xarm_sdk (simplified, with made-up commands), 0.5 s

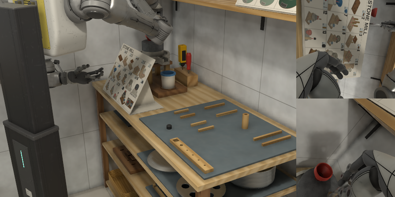R 771 57 1163, 12 1 -99, 92 38 11, 1, tips 17 41 134, 26 58 136, 6 57 135, -11 47 60. L 296 62 1030, 20 -85 49, -85 10 52, 73, tips 11 -6 134, 26 -95 135, 7 -96 136, -11 -44 71. Base. Camera -758 -1212 1520, 70 61 -37, 65 -76 -3
right.set_servo_cartesian([770.7, 56.9, 1163.0, 173.5, 2.0, 112.0])
right.set_gripper_position(7)
right.move_thumb(16.9, 40.5, 133.8)
right.move_index(26.5, 57.8, 135.5)
right.move_middle(6.3, 57.3, 134.8)
right.move_ring(-10.8, 46.7, 60.4)
left.set_servo_cartesian([296.4, 61.6, 1029.8, 46.7, -44.0, 46.7])
left.set_gripper_position(599)
left.move_thumb(11.3, -6.4, 134.0)
left.move_index(25.9, -95.4, 135.2)
left.move_middle(6.6, -95.9, 135.6)
left.move_ring(-10.9, -43.6, 71.0)
base.move(0.0, 0.0, 0.0)

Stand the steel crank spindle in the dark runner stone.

right.set_servo_cartesian([771.3, 56.8, 1156.5, 173.4, 2.0, 112.0])
right.set_gripper_position(0)
right.move_thumb(13.0, 53.7, 129.7)
right.move_index(23.5, 47.6, 131.5)
right.move_middle(6.2, 54.4, 133.7)
right.move_ring(-10.8, 46.8, 60.4)
left.set_servo_cartesian([296.2, 61.5, 1029.8, 46.7, -44.0, 46.6])
left.set_gripper_position(604)
left.move_thumb(11.0, -6.5, 134.0)
left.move_index(25.9, -95.5, 135.2)
left.move_middle(6.5, -96.3, 135.6)
left.move_ring(-10.9, -43.6, 71.1)
